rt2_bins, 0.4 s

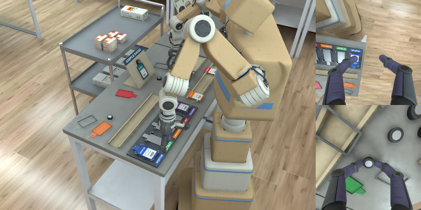R 314 -505 15, 0 1 -100, 96 26 0, 26, tips 0 -21 146, 0 22 146. L 324 332 226, 0 0 -100, 22 98 0, 53, tips 0 35 146, 0 -35 147. Base. Camera 292 1203 1204, 6 -75 -66, -100 -7 0

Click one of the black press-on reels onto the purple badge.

0 128 128 134 128 128 128 236 128 131 127 128 124 127 128 128 128 128 128 128 147 128 128 128 128 128 128 128 128 128
